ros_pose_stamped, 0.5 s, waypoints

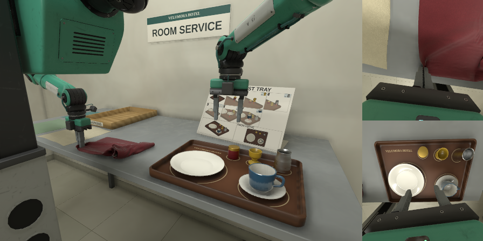R 329 -402 192, 0 0 -100, 16 -99 0, 60. L 192 200 23, -1 0 -100, 0 -100 0, 2. Base. Camera -258 -571 335, 84 49 -25, 50 -86 0
right_pose: {position: {x: 0.3294, y: -0.4017, z: 0.1920}, orientation: {x: -0.997, y: -0.079, z: -0.002, w: 0.001}}
right_gripper: {position: 0.0604}
left_pose: {position: {x: 0.1918, y: 0.2002, z: 0.0232}, orientation: {x: -1.000, y: 0.001, z: 0.004, w: 0.001}}
left_gripper: {position: 0.0022}
base: {forward: 0.0000, left: 0.0000, turn_left: 0.000}

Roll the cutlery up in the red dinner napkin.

left_pose: {position: {x: 0.2080, y: 0.2340, z: 0.0233}, orientation: {x: -1.000, y: 0.001, z: 0.004, w: 0.001}}
left_gripper: {position: 0.0000}
base: {forward: -0.0001, left: 0.0001, turn_left: 0.000}
